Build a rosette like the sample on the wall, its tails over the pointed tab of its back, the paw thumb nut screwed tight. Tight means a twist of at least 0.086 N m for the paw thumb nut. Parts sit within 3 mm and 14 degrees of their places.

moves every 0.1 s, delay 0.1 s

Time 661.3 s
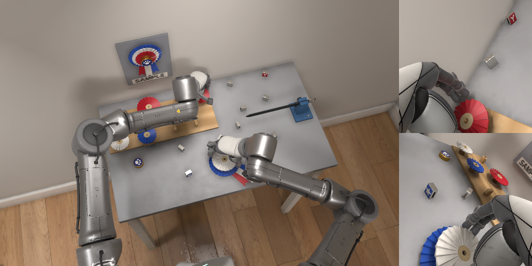C565 R519824375499600500413500550083t511502634i526601636m507601635r489546562e616797322 L498822440500600500466500406083t510499634i526400636m507400635r489456571e423750360

R499505499t500508501
Rt500508501
Rt500508501
Rt500508500
Rt500508500
Rt500506500m500496500
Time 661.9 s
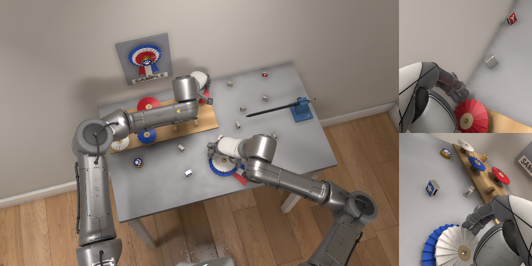C565 R519826375499600500413499550083t511501634i526601636m507601635r489546562e615798321 L498822440500600500466500406083t510499634i526400636m507400635r489456571e423750360

Rt500502500i500499500m500499500
Rt500500501i500501500m500501500
Rt500499500
Ri500501500m500501500
Rt500499500i500501500m500501500
Rt499497500i500503500m500503500
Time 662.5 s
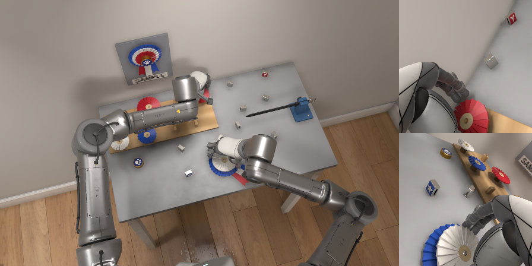C565 R519826375499600500413500550086t510500634i526602636m507602635r489546562e615798321 L498822440500600500466500406083t510499634i526400636m507400635r489456571e423750360

Rt499493500i500507500m500506500r500499503
Ri500505500m500507500r500499505
Ri500503500r500499506
Rr500499505
Rr500499505
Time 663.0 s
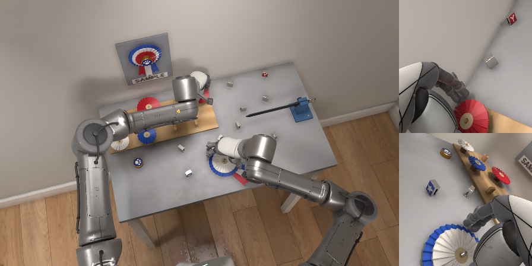C565 R519826375499600500413499550100t509493633i526609635m507609635r489545566e615798321 L498822440500600500466500406083t510499634i526400636m507400635r489456571e423750360

hold
hold
hold
R500495499
R500491499
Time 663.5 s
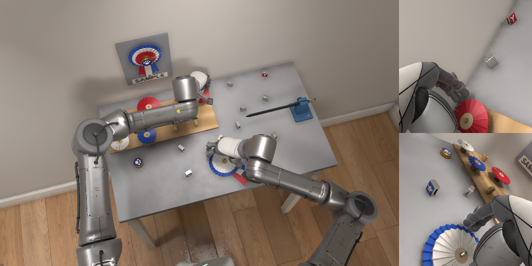C565 R519826375499600500413500550101t509492633i526609636m507610635r489544571e615798321 L498822440500600500466500406083t510499634i526400636m507400635r489456571e423750360

R500487499
R499485499
R499490499
hold
hold
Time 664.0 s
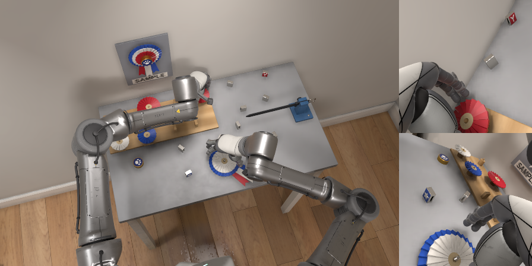C565 R519820375499600500413499550101t509492633i526609636m507610635r489544571e616795323 L498822440500600500466500406083t510499634i526400636m507400635r489456571e423750360

Lt500498500m500502500
Lt501495500i500504500m500505500
Lt501492500i500507500m500509500
Lt502490500i500510500m500506500
Lt501495500i500504500m500505500
Lt501496500i500504500m500504500
R500498499 Lt500499500i499500500m500501500
R501489499501500499500 Lt500494500i499502500m500503500r500500498
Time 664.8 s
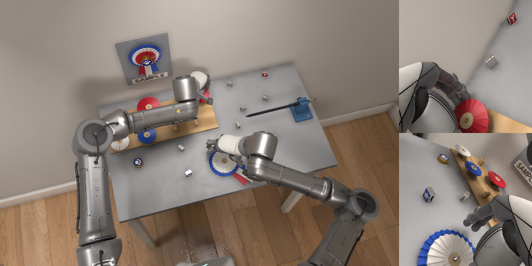C565 R519820375499600500413499550101t509492633i526609636m507610635r489544571e616795323 L498822440500600500466500406066t512490634i526409636m507408635r489456571e423750360

R504479498 Lt500493500i499502500r500500497
R511471496503499499500 L499496499t500492500i500503500m500504500r500500497
R520468494505498499500 L499492499t500493500r500500497
R534471491506497499500 L500486498t500493500i500504500m500505500r500500497
R544477488506496498500 L500484498t500493500r500500497
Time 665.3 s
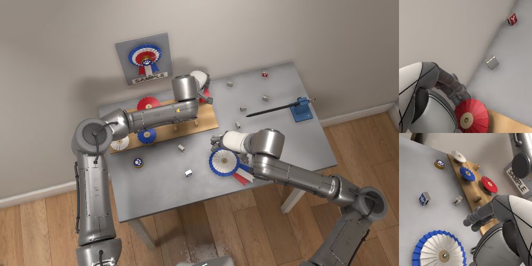C565 R524809374501600505413498549101t509492633i526609636m507610635r489544571e620787322 L498821440500600500466500406064t512489634i525410636m507408636r489456568e422749359

R550484487507496498500 L500489499t500493500m500505499r500500497
R552491487507497498500
R553497487507497497500 Lt500492500i500502500m500504499r500499498
R553499488506497497500
R552500487506497497500
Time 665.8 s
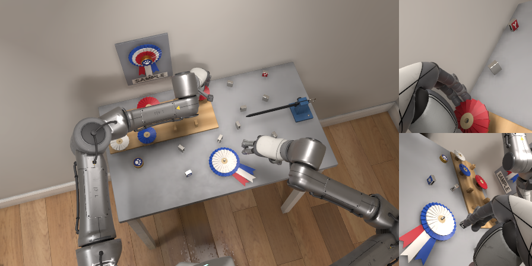C565 R548802369503598518410495543101t509492633i526609636m507610635r489544571e640778299 L498817440499600500466500406064t512489634i526410636m507409635r489456564e422747359

R551501487506497497500 Lt500493499r500499499
R545502489506497497500 Lt500493499
R537503491504498498500
R527506493502499499500
R517507496501500499500 L499499499
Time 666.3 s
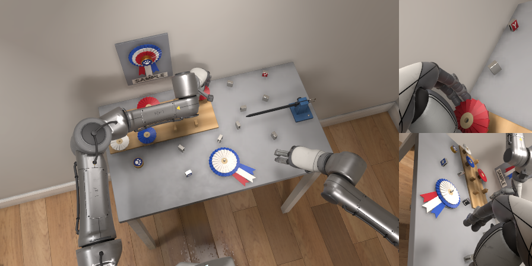C565 R577803363506595530407494537101t509492633i526609636m507610635r489544571e651767271 L498817440499600500466500406064t512489634i526410636m507409635r489455562e422747359

R508505498
hold
hold
hold
hold
hold
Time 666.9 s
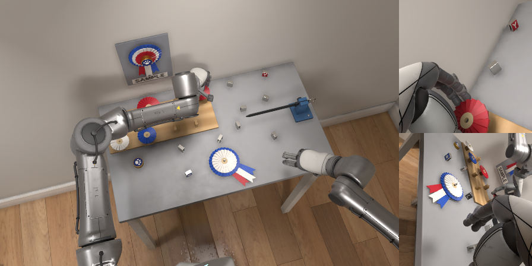C565 R582805362507595531407495536101t509492633i526609636m507610635r489544571e652764267 L498817440499600500466500406064t512489634i526410636m507409635r489455562e422747359

R498499498
hold
hold
hold
L501495492e500495499
L504491483e496490497
